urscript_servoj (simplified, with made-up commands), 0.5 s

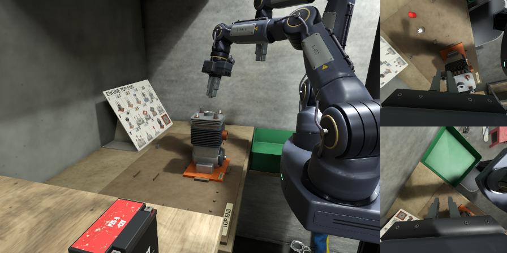R joints -96 21 -138 93 -1 89 -86, 280 -412 1191, 0 0 -100, -70 72 0, 21. L joints -73 71 -55 49 19 91 96, 445 -173 1071, 15 25 -96, -87 49 -1, 13. Torso joints 530. Base. Camera 242 742 1242, 29 -91 -31, -95 -30 -1
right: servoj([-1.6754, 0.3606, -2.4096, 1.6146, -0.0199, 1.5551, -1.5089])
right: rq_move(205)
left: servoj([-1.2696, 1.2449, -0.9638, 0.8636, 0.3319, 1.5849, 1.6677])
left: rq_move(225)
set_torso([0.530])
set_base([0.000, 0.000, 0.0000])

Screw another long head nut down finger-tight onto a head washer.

right: servoj([-1.6756, 0.3610, -2.4107, 1.6147, -0.0198, 1.5551, -1.5098])
left: servoj([-1.1472, 1.1938, -1.1355, 0.8619, 0.4568, 1.8443, 2.2806])
left: rq_move(255)
set_base([0.000, 0.000, 0.0005])
